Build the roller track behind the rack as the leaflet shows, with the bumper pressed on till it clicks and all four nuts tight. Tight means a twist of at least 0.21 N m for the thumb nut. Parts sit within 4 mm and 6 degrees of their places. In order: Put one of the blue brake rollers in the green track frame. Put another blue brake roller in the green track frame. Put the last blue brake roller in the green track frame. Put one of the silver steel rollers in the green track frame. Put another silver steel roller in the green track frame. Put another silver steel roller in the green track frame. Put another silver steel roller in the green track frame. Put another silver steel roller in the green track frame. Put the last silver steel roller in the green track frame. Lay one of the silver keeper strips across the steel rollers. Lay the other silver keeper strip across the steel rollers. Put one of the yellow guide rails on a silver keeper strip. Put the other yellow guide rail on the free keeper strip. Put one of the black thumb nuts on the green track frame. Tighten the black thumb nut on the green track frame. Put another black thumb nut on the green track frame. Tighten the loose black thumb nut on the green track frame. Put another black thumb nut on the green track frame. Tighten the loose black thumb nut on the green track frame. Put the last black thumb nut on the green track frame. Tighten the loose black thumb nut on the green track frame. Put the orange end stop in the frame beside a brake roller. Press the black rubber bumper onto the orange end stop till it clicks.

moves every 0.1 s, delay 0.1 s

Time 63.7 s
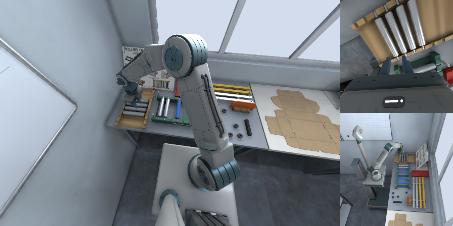C559 R447656358501600499541500591031e510547321

R473521496500479501500
R482529497500487501500
R491531499501493501500
R497525500501497500500
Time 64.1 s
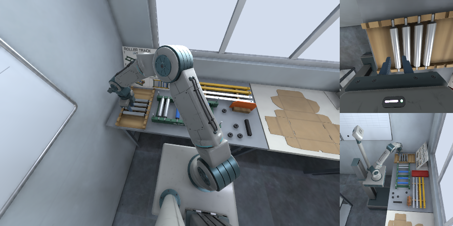C559 R437665357501600499515501599031e503556325

R500517500
R500508500
hold
hold
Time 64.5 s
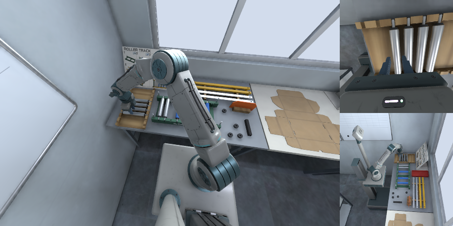C559 R436672357501600500513500599031e500560327

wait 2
R501507500
R501515500
R501520500499500501500
R500519500
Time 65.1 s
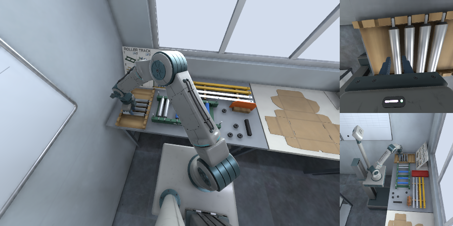C559 R436675357501600500513500599031e499562328

R501516501
R500513500
R500507500
R500502500500500500469
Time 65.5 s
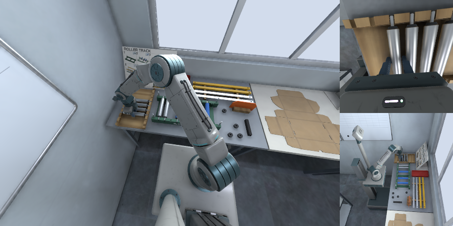C559 R436682357500600499513501599031e498566330

hold
hold
hold
R500498500
R500490500
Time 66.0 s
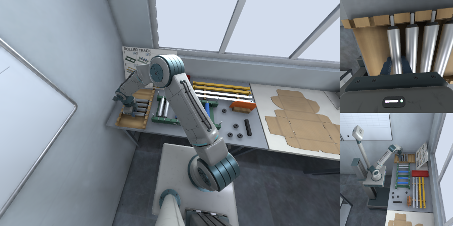C559 R436682357500600499513501599027e498566330

R500478499
R501461499
R503449500500502500500
R514447502500510500500
